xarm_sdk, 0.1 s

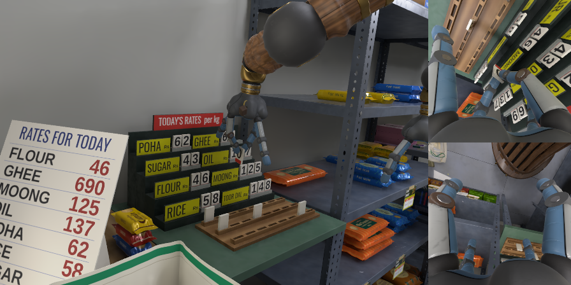R 399 79 181, 0 0 -100, 0 100 0, 195, tips 0 -110 179, 109 0 179, 0 109 179, -109 0 179. L 627 549 204, 11 5 -99, -37 93 1, 3, tips 0 12 179, 131 0 170, 0 -11 179, -126 0 171. Base. Camera -397 847 436, 96 -20 -20, -19 -98 7
right.set_servo_cartesian([399.3, 78.8, 180.9, -179.8, -0.1, 180.0])
right.set_gripper_position(850)
right.move_thumb(0.0, -109.6, 178.9)
right.move_index(109.4, 0.0, 179.0)
right.move_middle(0.0, 109.4, 179.0)
right.move_ring(-109.4, 0.0, 179.0)
left.set_servo_cartesian([627.1, 548.6, 204.1, 179.5, 7.2, -158.2])
left.set_gripper_position(12)
left.move_thumb(0.0, 11.7, 179.1)
left.move_index(130.5, 0.0, 170.0)
left.move_middle(0.0, -10.6, 179.5)
left.move_ring(-126.4, 0.0, 171.2)
base.move(0.0, 0.0, 0.0)

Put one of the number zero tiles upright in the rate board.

right.set_servo_cartesian([399.5, 78.8, 180.7, -179.9, -0.2, 180.0])
left.set_servo_cartesian([651.4, 540.4, 213.9, 182.3, 9.2, -137.3])
left.set_gripper_position(0)
left.move_thumb(0.0, 6.8, 176.6)
left.move_index(135.6, 0.0, 166.3)
left.move_middle(0.0, -3.4, 175.8)
left.move_ring(-126.5, 0.0, 171.1)
base.move(0.0, -0.1, 0.0)
